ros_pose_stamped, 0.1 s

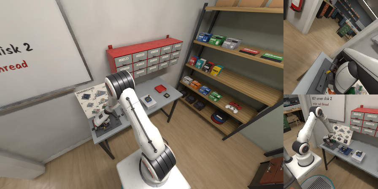R 558 192 43, 11 2 -99, -2 100 2, 0, tips 24 52 155, 26 80 157, 9 62 93, -14 58 83, -31 58 75. Base. Camera 13 114 880, 61 -38 -70, -52 -85 0
pose: {position: {x: 0.5576, y: 0.1922, z: 0.0432}, orientation: {x: -0.008, y: 0.999, z: 0.008, w: 0.053}}
gripper: {position: 0.0000}
thumb: {thumb_x: 0.0244, thumb_y: 0.0521, thumb_z: 0.1547}
index: {index_x: 0.0263, index_y: 0.0795, index_z: 0.1566}
middle: {middle_x: 0.0093, middle_y: 0.0619, middle_z: 0.0932}
ring: {ring_x: -0.0142, ring_y: 0.0579, ring_z: 0.0829}
little: {little_x: -0.0309, little_y: 0.0582, little_z: 0.0753}
base: {forward: 0.0000, left: 0.0000, turn_left: 0.000}

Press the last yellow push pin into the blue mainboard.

pose: {position: {x: 0.5663, y: 0.1717, z: 0.0744}, orientation: {x: -0.008, y: 0.999, z: 0.008, w: 0.052}}
thumb: {thumb_x: 0.0253, thumb_y: 0.0580, thumb_z: 0.1517}
index: {index_x: 0.0273, index_y: 0.0736, index_z: 0.1536}
middle: {middle_x: 0.0093, middle_y: 0.0629, middle_z: 0.0901}
ring: {ring_x: -0.0141, ring_y: 0.0586, ring_z: 0.0807}
little: {little_x: -0.0309, little_y: 0.0592, little_z: 0.0723}
base: {forward: 0.0000, left: -0.0001, turn_left: 0.000}
